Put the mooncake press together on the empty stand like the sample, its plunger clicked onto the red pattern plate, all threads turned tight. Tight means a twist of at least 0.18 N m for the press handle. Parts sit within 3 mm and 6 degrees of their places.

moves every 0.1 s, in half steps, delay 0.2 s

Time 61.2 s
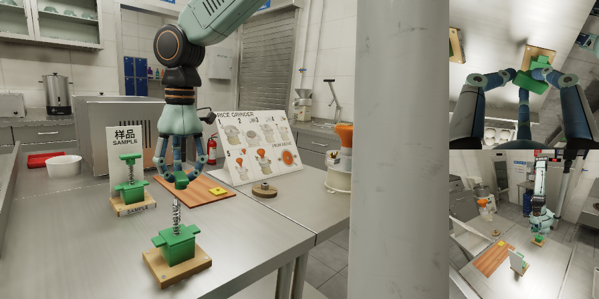C514 R477542371500600501536501407028t500478646i519511646m481511646e545437337

R497482469497482500500i490495496m510496496
hold
hold
hold
R500520500
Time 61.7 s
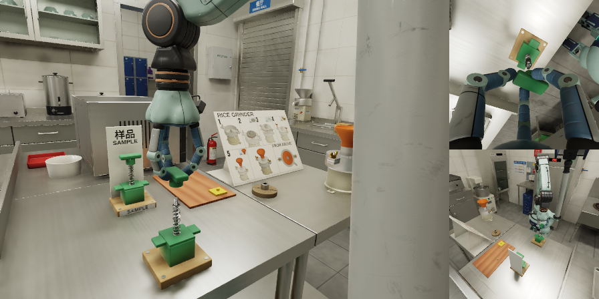C514 R476536360500600500554500416028t500478645i519511646m482511646e550434333

R499536501500498500500
R497532500
R497520500500498500500
R500514500
R501512501
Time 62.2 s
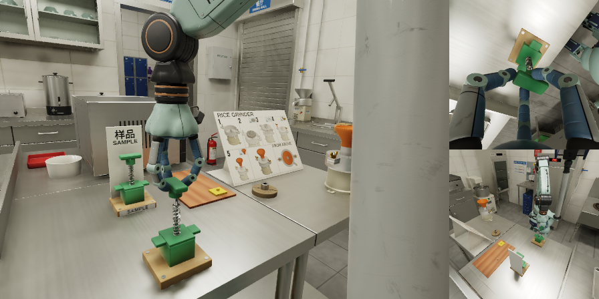C514 R476542360501600500555500417028t500478645i519511646m482511646e547435334

R500508500
hold
hold
hold
R500500500
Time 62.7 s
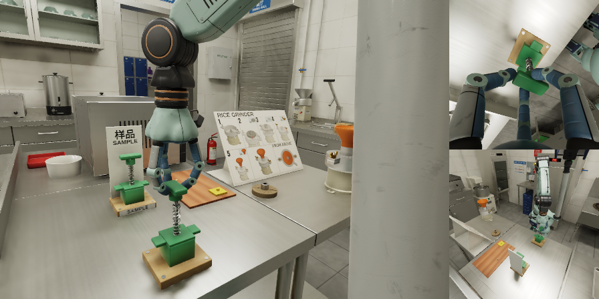C514 R476544361500600500555500417027t500478645i519511645m482511645e546436334

R501496501
R501496501
R501496501
hold
Rt500506498i489496496m510495496
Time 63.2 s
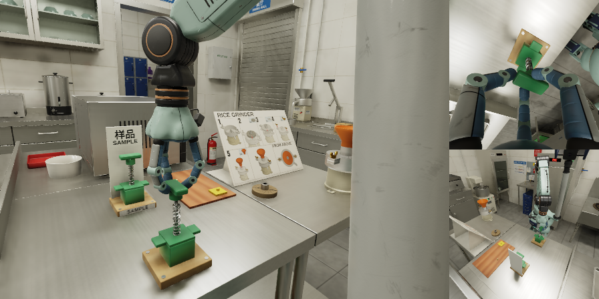C514 R476543361501600500555500417028t500478645i519511646m482511646e546436334

hold
hold
hold
R499502499
R499508499
R500510500
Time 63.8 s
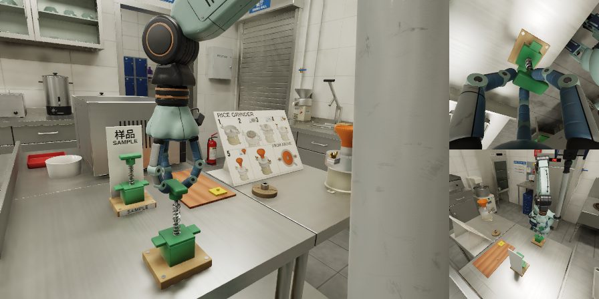C514 R476543361500600500555500417028t500478646i519511646m481511646e546435334

hold
R500502500
hold
hold
R500508500
R500514500
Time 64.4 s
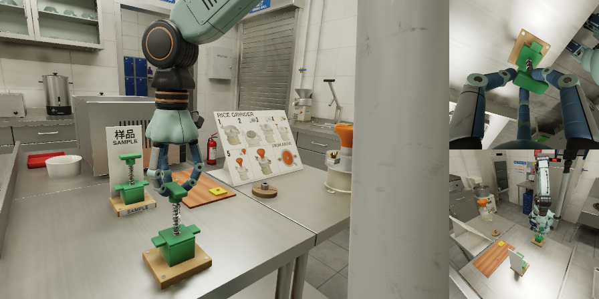C514 R476544361500600500555500417028t500478646i519511646m481511646e546436334

R500512500
hold
hold
R503504500500528500500
R506504503500558500500
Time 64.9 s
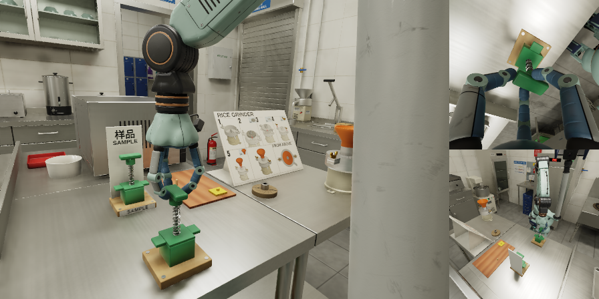C514 R476546361501600500555500417028t500478646i519511646m481511646e545436335

R509504503500584500500
R511504500500602500500
R513504498500610500500
R513504496499610499500
R513504493499612499500
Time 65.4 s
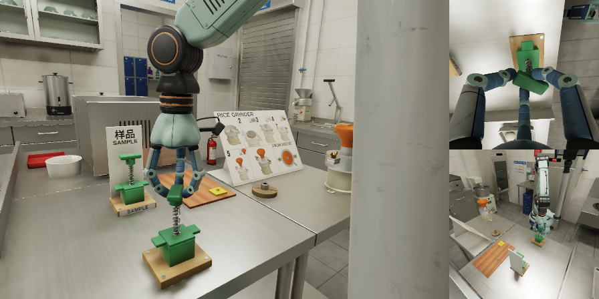C514 R478546361500600500491500400028t500478646i519511646m482511646e546436335

R511504491499612499500
R510504490499610499500
R507504487499612499500
R504504487501612499500
R501504487501612499500
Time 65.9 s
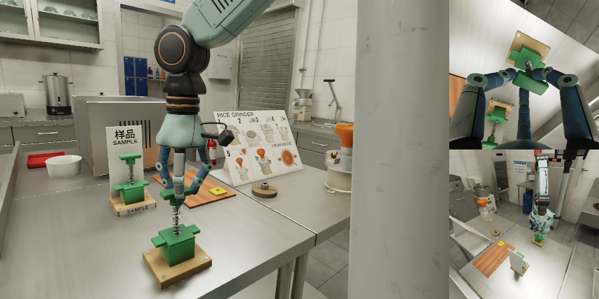C514 R481546359500600499410500456028t500478646i519511646m481511646e549435334

R497504486499610499500
R496504487497612500500
R494504489500612500500
R491504489500610500500
R490504490499612499500
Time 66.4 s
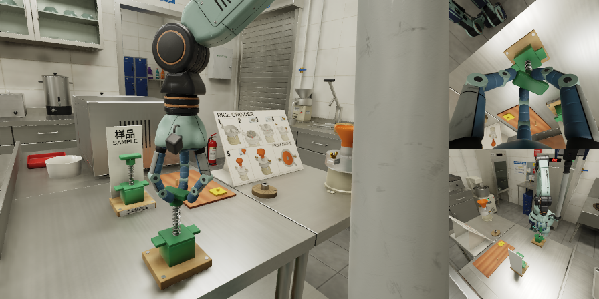C514 R481546356500600499417500555028t500478646i519511646m481511646e549434333

R489504494499612499500
R487504499500612500500
R487504499500612500500
R487504502500610500500
R487504504500612500500
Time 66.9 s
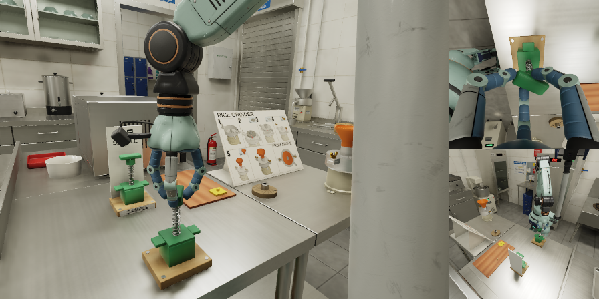C514 R478546355500600500505500600028t500478646i519511646m482511646e548435333

R489504506500612500500
R492504509500610500500
R493504510500610500500
R494504511500608500500
R497504511500594500500
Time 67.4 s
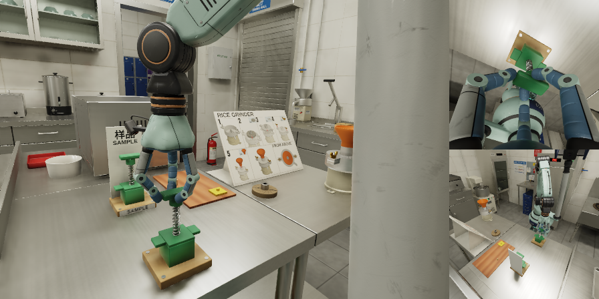C514 R475546356500600500588500547028t500478646i519511646m482511646e545436334

R499504510500572500500t500504499i492497497m508497497
R500504506500540500500t500501499i497499499m503499499
R499504501500516500500t500499500i501501500m499500500
Rt500497500i503502500m497501500
Rt500496500i503502500m496502500
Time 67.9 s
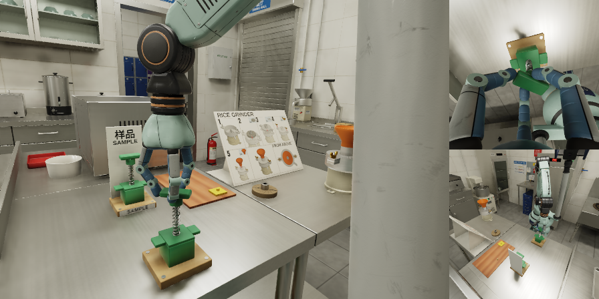C514 R475546358500600500599500485029t500478646i519511646m481512646e544436335

hold
Rt500498500i502501500
Rt500498501i502501501m498501501
R500496500500498500500t500498501
R500484500500486500500m498501501
R500472500499468501500i501500500
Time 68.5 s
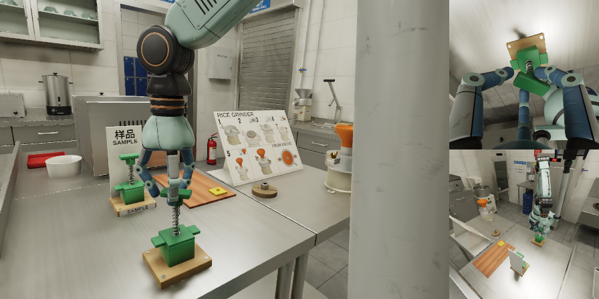C514 R474547358500600500599500484038t500473646i523514646m477514646e544436335

R500472500499432501500t500499500
R501480499500400500500
R503490500501386501500
R506498500500384500500
R506500500500382500500
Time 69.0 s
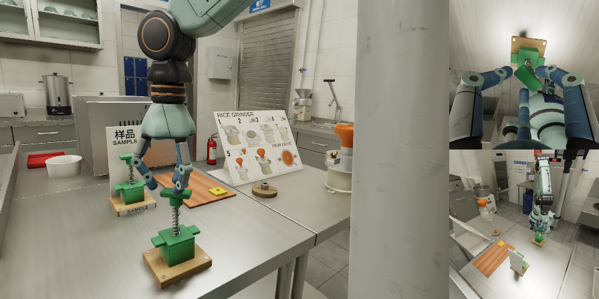C514 R475541358500600500595500532041t500471647i525514647m475514647e547435333

R504500499500382500500
R507500499500382500500
R507502499500382500500
R506502500499382501500
R504500499499382501500
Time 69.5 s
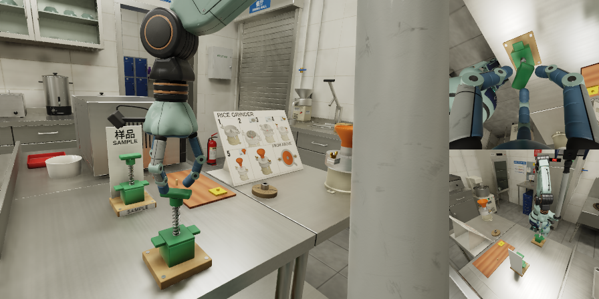C514 R476541358500600500514500599041t500471647i525514647m475514647e548435333

R506500500500382500500
R506500500501384501500
R506500500501384501500
R506500500500382500500
R504500499500380500500
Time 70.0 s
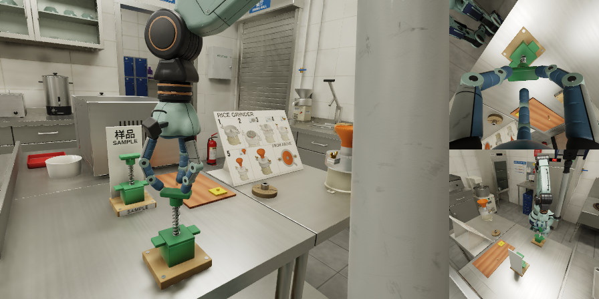C514 R477541358500600499418500557041t500471647i525514647m475514647e549434333

R504500499500382500500
R507500499500382500500
R507500499501382501500
R506500500501382501500
R504500499500382500500
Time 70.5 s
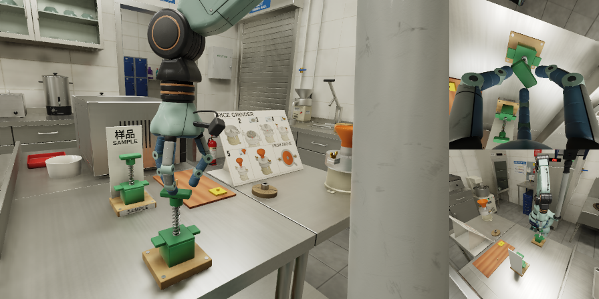C514 R479541358500600499412500452041t500471647i525514647m475514647e550434332

R504500499500382500500
R506500500501386501500
R506500500501402501500
R504500499500424500500
R501500499500456500500
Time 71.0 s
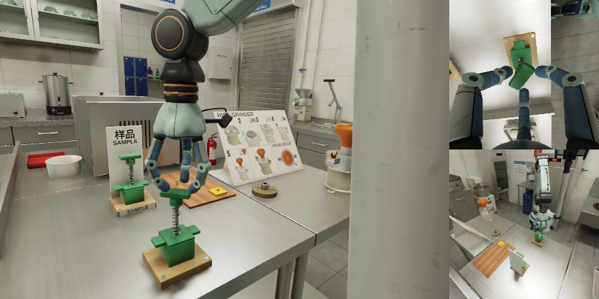C514 R480541358500600500503500400041t500471647i525514647m475514647e552434332

hold
hold
hold
R500514500500500500500
R501526499500498500500t500505500i495498500m505497500
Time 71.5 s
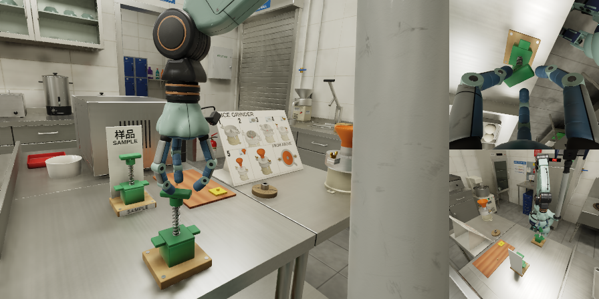C514 R481541357500600500538500408041t500471647i525514647m475514647e552434332

R501526499
R500516500t500510500i491495500m506497500
R500508500t500505500i496497500m505497500
Rt500499500i500499500m505497500
Rt500503499i496497498m504497498
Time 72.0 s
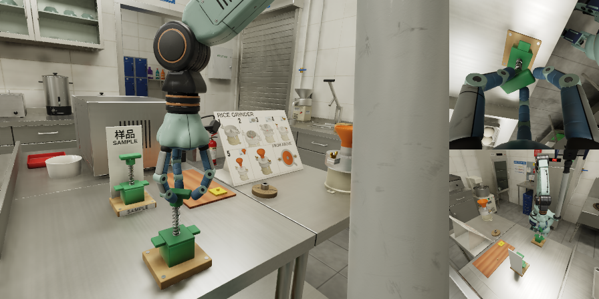C514 R481546357500600500539500408031t500476647i520512647m480512647e550434333

Rt500507497i491495496m507496496
Rt500511496i487493494m510494494
R500502500500506500500t500508497i491495496m507496496
R500500497500530500500i492495497
R499500493500558500500
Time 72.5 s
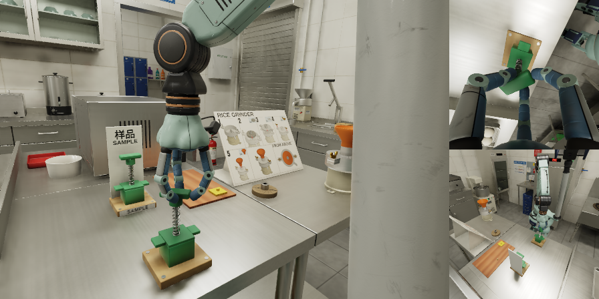C514 R481546357500600500539500408027t500478646i518511646m482511646e550434333

R494502492500586500500i492496497m507495497
R491502492499604499500
R489502492499614499500t500508497i490495495m508493496
R489502492500616500500t500509497i489494495m509493496
R487502496500618500500t500509496m510492495
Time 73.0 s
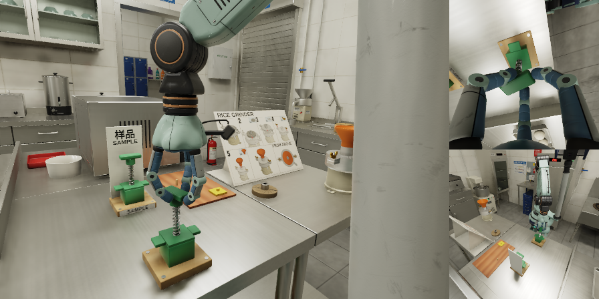C514 R480546355500600500469500405027t500478646i518511647m482511646e549434333

R487502499500616500500
R486502503500616500500
R487502504500616500500
R490502507500618500500
R492500509500616500500
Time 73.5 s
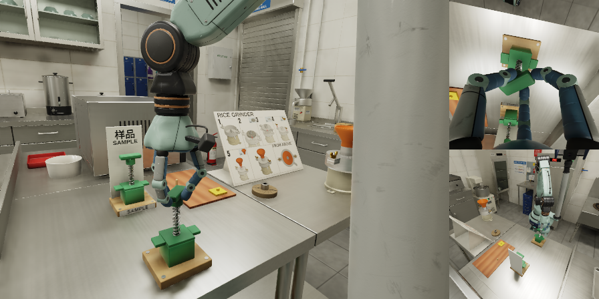C514 R477546355500600500401500484026t500478646i518510646m482511646e547435333

R492500511499616501500
R494502511500616500500
R499502513499616499500
R502502513500616500500
R503502511500616500500
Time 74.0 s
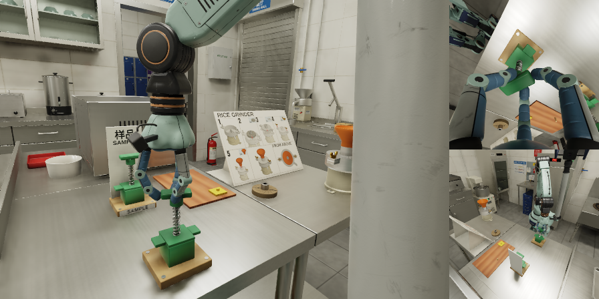C514 R475546357500600500440500580026t500478646i518510646m482511646e544436334

R507500510500616500500
R509502508500616500500
R510502507500616500500
R511502506500616500500m509491496
R513502501500618500500
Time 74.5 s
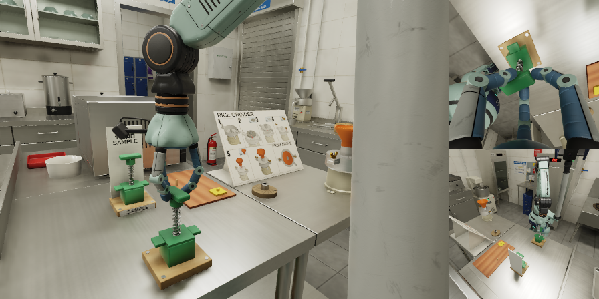C514 R476547361500600500543500590026t500478646i518510646m482511646e545436335

R513502498499618499500
R513502496499612499500
R508502494500596500500
R506502494500576500500t500507498i492495497m507493497
R504502496500542500500t500502499i497498499m502498499
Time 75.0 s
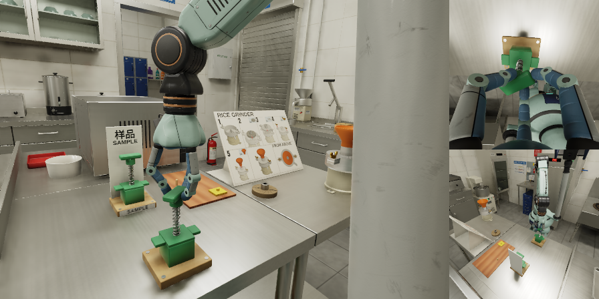C514 R479546361500600499600500506026t500478646i518510646m482511647e547435334

R501502499500516500500t500499500i501501500m499501500
Rt500497500i503502500m497502500
Rt500495500i504503500m495502500
Rt500493500i506504500m493503500
Rt500496500m495502500
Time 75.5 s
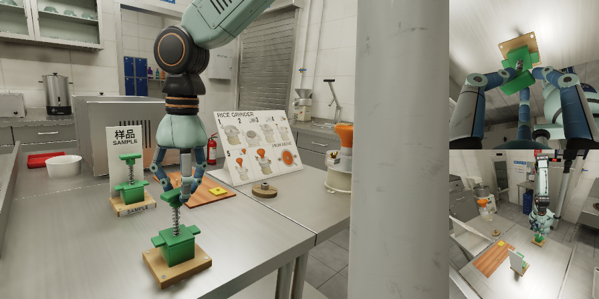C514 R480547360500600500598500479032t500476646i520511646m480512647e548435334

Rt500499500i503502500
R500498500500496500500i501500500
R500486500500486500500
R500474500500468500500
R500474500500432500500
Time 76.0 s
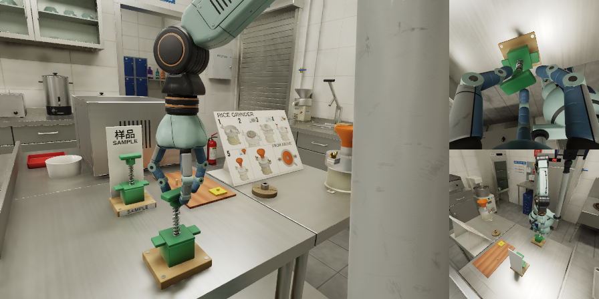C514 R480546360500600500598500482042t500471647i526515647m475515647e548435334

R499482499500400500500
R497490497500388500500
R497496497500384500500
R497500497500382500500
R496502496500382500500
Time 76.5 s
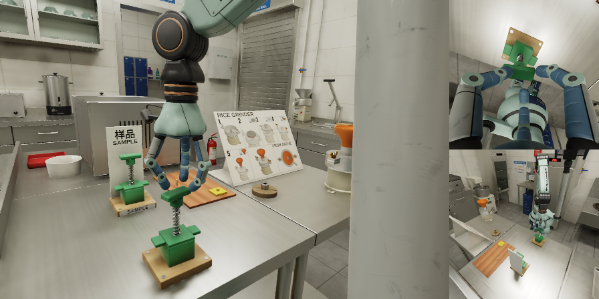C514 R480541360500600499583500556042t500471647i526514647m475515647e550434333

R496502496500382500500
R496500496500382500500
R496500496499384501500
R496500496499384501500
R497500497500382500500
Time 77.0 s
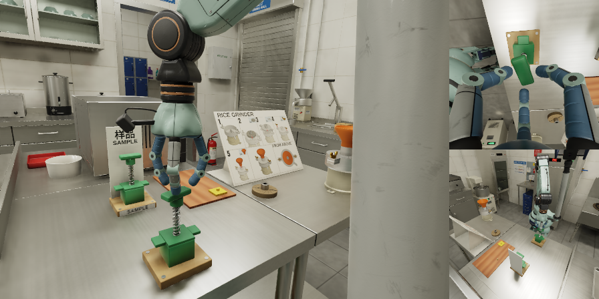C514 R479541359501600500486500599042t500471647i526514647m475515647e550434333

R497500497501382501500
R496500496499384501500
R497500494500382500500
R496500496500384500500
R496500496500382500500
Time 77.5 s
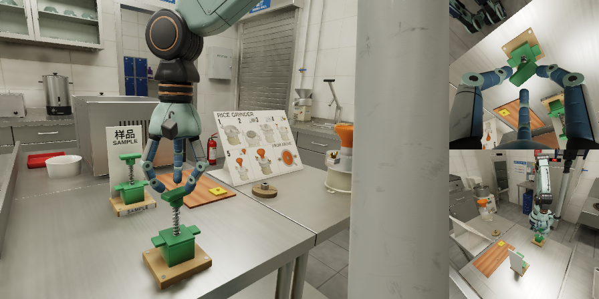C514 R478541358500600499406500533042t500471647i526514647m475515647e549434333

R496500496500382500500
R496500496501382501500
R496500496499384501500
R497500497500382500500
R497500497500382500500
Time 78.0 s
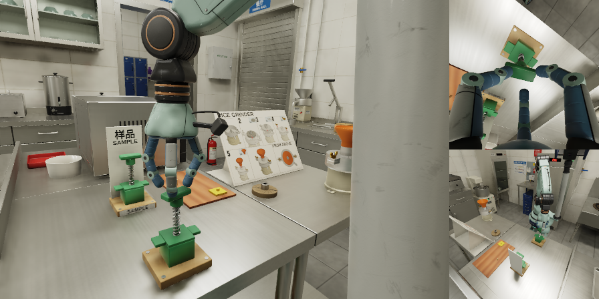C514 R477541356500600500428500431042t500471647i526514647m475515647e549435333

R496500496500386500500
R496500496501402501500
R497500497501424501500
R500500497500458500500
hold
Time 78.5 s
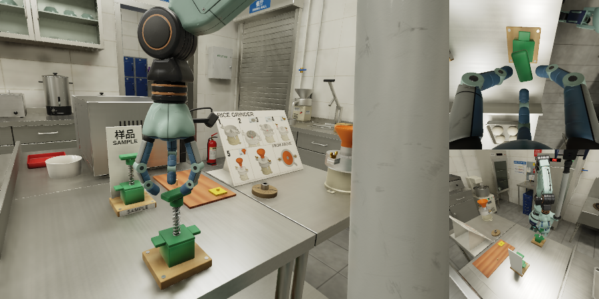C514 R476541355500600500520500402042t500471647i526514647m475515647e548435333

R500500500
hold
R500502500500500500500
R501512501500496500500
R503522500500494500500t500505500i496498500m505497500
R503522500
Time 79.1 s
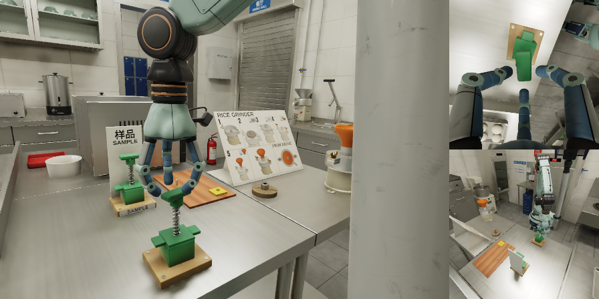C514 R476542355500600500532500405042t500471647i526514647m475515647e548435333

R501516501t500510500i491495500m509495500
R500508500t500502499i497498499m503498499
Rt500504498i493497497m506496497
R500502500t500507496i491495495m510494494
R500502500500504500500
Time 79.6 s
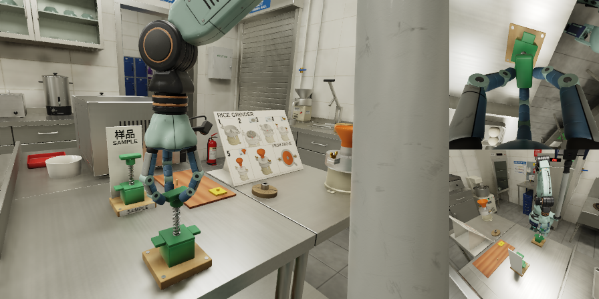C514 R476546355500600500534500406030t500477647i520511647m480511647e546435333

R497500503500528500500m509495496
R496500504500556500500m508495497
R494500509500584500500t500505499i494497498m505496498
R494500511500604500500t500504499i495498499m504497499
R497500511500614500500i495497498m504496498
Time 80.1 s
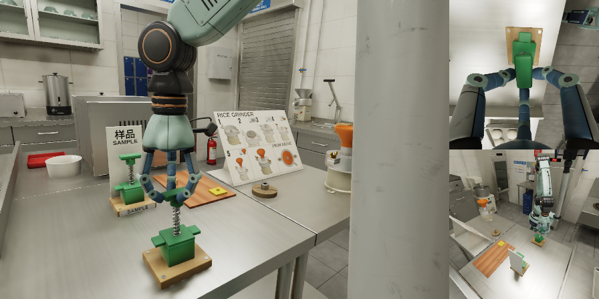C514 R475546356500600500506500400027t500478645i519510645m482511646e546436334

R500502511500614500500t500506498i493496497m506495497
R503502511499612499500t500507497i492496496m507494496
R506502511499614499500
R507502510500614500500
R509502508500614500500
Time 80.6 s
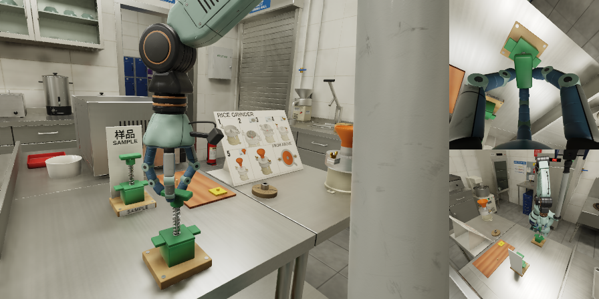C514 R475546359501600499416500445027t500478646i519511645m482511645e545436335

R510502504500614500500i492495497
R511502503500614500500
R511502500500614500500
R513502498499614499500
R513502496499614499500
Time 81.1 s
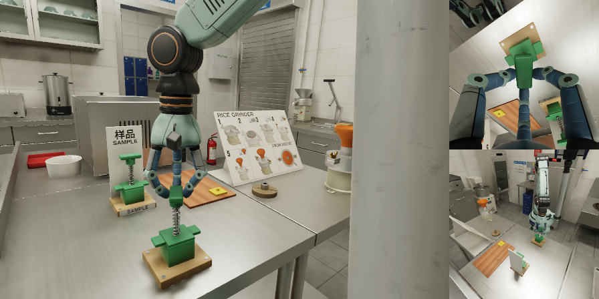C514 R478546361500600500412500547027t500478646i519511645m482511645e546436335

R511502491500614500500
R508502489500614500500
R507502487499614499500
R504502487499614499500
R501502487500614500500
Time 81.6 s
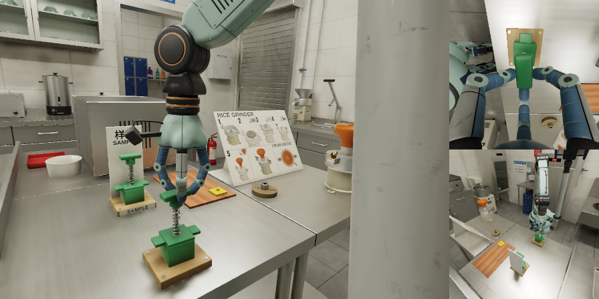C514 R481546359500600499498501600027t500478646i519511645m482511645e549435334

R498502487500614500500
R496502487499614499500
R494502489499612499500
R493500490500610500500
R491500492500596500500
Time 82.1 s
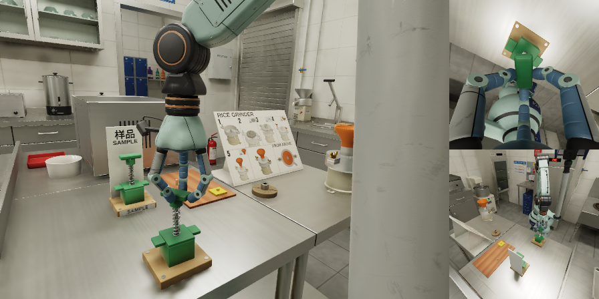C514 R481546356500600499587500549027t500478646i519511645m482511645e549434333

R491502494500574500500t500505498i494496498m505495498
R496500499499540499500t500502499i498499499m502498499
Rt500499500i501501500m499501500
R500502500500502500500t500497500i503502500m497502500
Rt500496500i503502500m496502500
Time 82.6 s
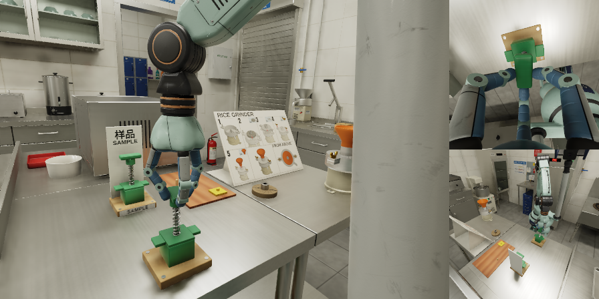C514 R479546355500600499599500486028t500478646i520511646m481511646e549435333

hold
Rt500497500i502501500
Ri502501501m498501501
R500498500500498500500t500498501m498501501
R500486500500486500500
R500474500500468500500i501501500
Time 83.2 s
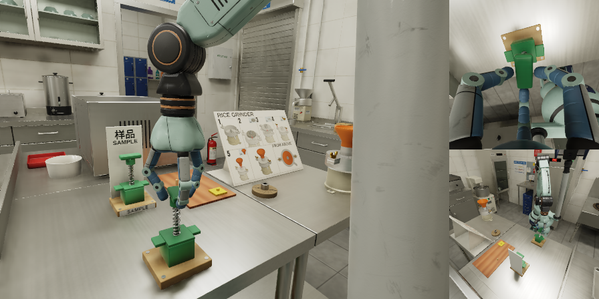C514 R479547355500600499599500486038t500473646i523513646m477513646e548435333

R500476500500434500500m499501500
R499484501500400500500
R497492503500386500500
R499498504500382500500
R499500504500382500500
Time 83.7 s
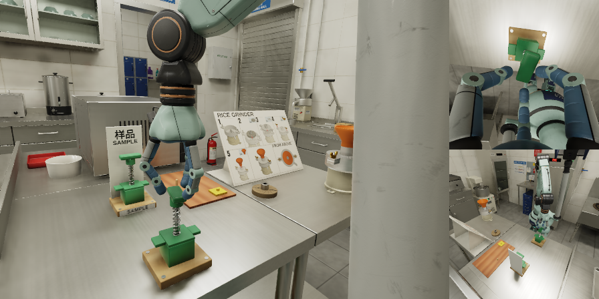C514 R479542355500600499594500533041t500471647i525514646m475514647e551434332

R497500506499382501500
R497500506499382501500
R497500506501384501500
R497500506501382501500
R499500504500384500500
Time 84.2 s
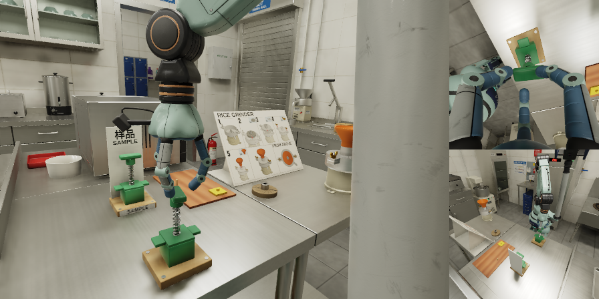C514 R479542356500600499513501599042t500471647i525515646m475515647e550434332

R499500504500382500500
R497500506500382500500
R497500506500382500500
R499500504500382500500
R499500504500384500500
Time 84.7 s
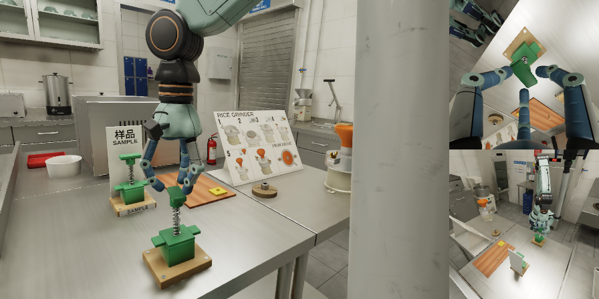C514 R478541358500600500418500557042t500471647i525515646m475515647e549434333

R497500506500382500500
R497500506500384500500
R497500506500384500500
R499500504500382500500
R500500506499382501500
